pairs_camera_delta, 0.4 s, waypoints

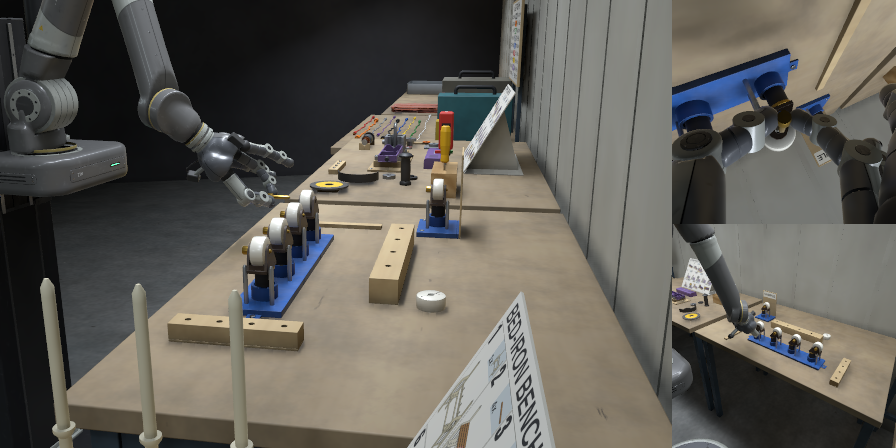R -147 -65 1503, 70 59 40, 15 -67 72, 8, tips 0 -17 175, 30 95 176, 0 14 178, -30 95 176. Base. Camera 443, -1 -97 -26

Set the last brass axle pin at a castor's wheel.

position x=+0 y=+7 z=+2 rotation rx=+0.2 ry=-0.1 rz=-0.1 grip=-8 thumb thumb_x=+0 thumb_y=+19 thumb_z=-9 index index_x=+0 index_y=+1 index_z=+0 middle middle_x=+0 middle_y=-32 middle_z=-17 ring ring_x=+0 ring_y=+1 ring_z=-1 | base forward=+0 left=+0 turn_left=+0.0
